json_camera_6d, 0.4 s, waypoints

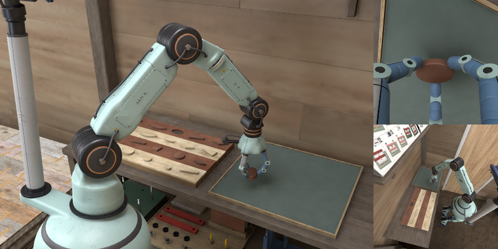R 226 163 1430, 4 88 47, 65 -38 66, 41, tips 0 -30 147, 24 14 146, -25 14 146. Base. Camera 904, -3 -88 -48
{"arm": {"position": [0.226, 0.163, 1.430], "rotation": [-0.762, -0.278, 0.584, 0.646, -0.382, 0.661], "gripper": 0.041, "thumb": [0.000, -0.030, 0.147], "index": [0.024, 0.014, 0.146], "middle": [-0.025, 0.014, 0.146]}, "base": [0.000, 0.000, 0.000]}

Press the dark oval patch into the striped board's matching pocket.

{"arm": {"position": [0.136, 0.105, 1.542], "rotation": [-0.944, -0.129, 0.304, 0.328, -0.463, 0.824], "gripper": 0.027, "thumb": [0.000, -0.028, 0.146], "index": [0.021, 0.012, 0.145], "middle": [-0.021, 0.012, 0.145]}, "base": [0.000, 0.000, 0.000]}
